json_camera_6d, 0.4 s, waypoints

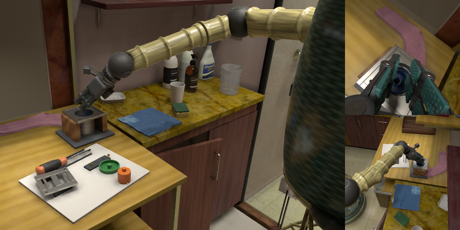R -331 -50 1203, -68 51 52, 36 -38 85, 21. Base. Camera 635, 6 -90 -43
{"arm": {"position": [-0.331, -0.050, 1.203], "rotation": [-0.634, -0.770, -0.075, 0.363, -0.383, 0.849], "gripper": 0.021}, "base": [0.000, 0.000, 0.000]}

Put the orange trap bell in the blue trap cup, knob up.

{"arm": {"position": [-0.247, 0.003, 1.083], "rotation": [-0.674, -0.721, -0.162, 0.224, -0.408, 0.885], "gripper": 0.021}, "base": [0.000, 0.000, 0.000]}
